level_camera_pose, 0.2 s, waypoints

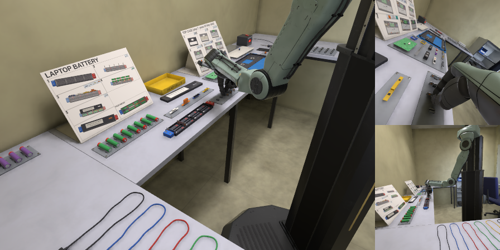R 190 546 1191, 0 99 12, 74 -8 67, 0, tips 19 45 149, 22 66 151, 8 52 89, -13 48 79. Base. Camera 1334, -1 54 84, 100 2 0
R548637548500599512574492567000t500500500i500500500m500500500r500500500 B500500500

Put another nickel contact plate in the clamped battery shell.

Rt500505500i501496500
